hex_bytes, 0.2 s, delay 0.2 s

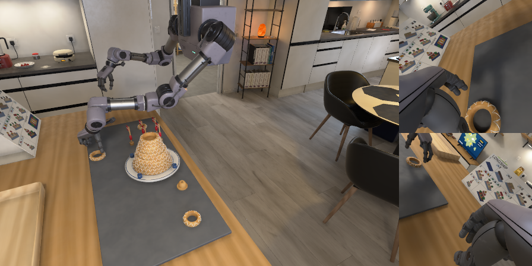R -573 548 1412, 0 100 0, -62 0 -78, 22, tips 15 28 125, 22 65 125, 5 65 125, -11 41 66, -27 38 59. L -503 661 938, 0 100 0, 82 0 -57, 93, tips 15 7 124, 25 -101 125, 5 -101 125, -11 -40 66, -27 -38 59. Base. Camera 1583, 0 53 85, 100 -1 0

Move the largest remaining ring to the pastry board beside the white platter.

800800800800800800C4A8008008008008008008008008008008008008008008008088028E28008008002258017F17F87FD81F7F880082780080380F80580180080C800800800
